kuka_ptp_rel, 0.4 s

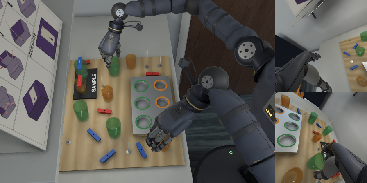R joints 38 88 -43 69 123 -65 -64, 456 -609 95, 0 0 -100, 82 57 0, 44, tips 15 6 125, 15 86 126, 6 43 74, -10 40 67, -22 39 60. L joints 111 4 -76 87 -106 101 -100, 505 -84 344, 0 0 -100, -100 0 0, 96, tips 15 12 123, 21 -106 124, 4 -106 125, -13 -107 122, -28 -104 102. Torso joints 686. Camera 771 259 1140, -26 -52 -81, -89 45 0

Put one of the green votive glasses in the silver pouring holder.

R: PTP_REL {A1 -0.37, A2 -0.24, A3 -0.25, A4 -0.28, A5 0.27, A6 0.47, A7 -0.51}
R: GRIP(35.7)
R: SET_thumb({thumb_x 0.0, thumb_y 3.6, thumb_z 0.0})
R: SET_index({index_x 0.0, index_y -5.9, index_z 0.0})
